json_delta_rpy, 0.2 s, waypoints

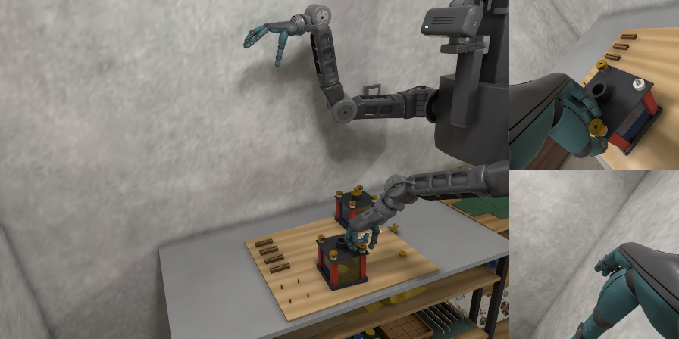R 666 -286 709, 59 -6 -80, 80 -7 59, 96, tips 15 -12 123, 21 106 124, 4 106 125, -13 107 122. L 525 83 144, -1 2 -100, -91 42 1, 32, tips 15 -23 124, 23 -70 126, 6 -71 125, -10 -40 66. Base. Camera 1069 879 830, -25 -88 -39, -94 31 -10

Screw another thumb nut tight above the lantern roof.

{"right": {"position": {"x": 0.1, "y": -0.1, "z": 0.0}}, "left": {"position": {"x": 0.6, "y": -1.0, "z": 0.4}, "rotation": {"roll": -0.1, "pitch": -0.4, "yaw": 25.3}, "thumb": {"thumb_x": 0.2, "thumb_y": 0.3, "thumb_z": 0.1}, "index": {"index_x": 0.0, "index_y": 0.1, "index_z": 0.0}, "middle": {"middle_x": 0.0, "middle_y": 0.1, "middle_z": 0.0}, "ring": {"ring_x": 0.0, "ring_y": 0.0, "ring_z": 0.1}}, "base": {"forward": 0.1, "left": 0.0, "turn_left": 0.0}}
